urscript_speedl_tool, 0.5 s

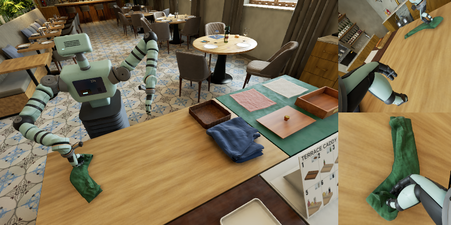R -584 817 617, 3 73 69, -4 69 -73, 12, tips 13 27 105, 17 52 105, 3 52 106. L -173 672 879, 0 100 0, 5 0 100, 48, tips 12 -9 105, 18 -70 105, 4 -70 105. Base. Camera 853, -4 62 78, 100 6 0

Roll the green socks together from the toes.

speedl(in_tool([0.002, 0.015, -0.014, -0.62, 0.02, -0.01]), a=5) # right
rq_move(176) # right
set_thumb([-0.001, 0.001, 0.000]) # right
set_index([0.001, 0.001, 0.000]) # right
set_middle([0.000, 0.001, 0.000]) # right
speedl(in_tool([0.000, 0.000, 0.000, 0.00, 0.00, 0.00]), a=5) # left
rq_move(102) # left
set_thumb([0.000, 0.000, 0.000]) # left
set_index([0.000, 0.000, 0.000]) # left
set_middle([0.000, 0.000, 0.000]) # left
set_base([0.000, 0.000, 0.000])
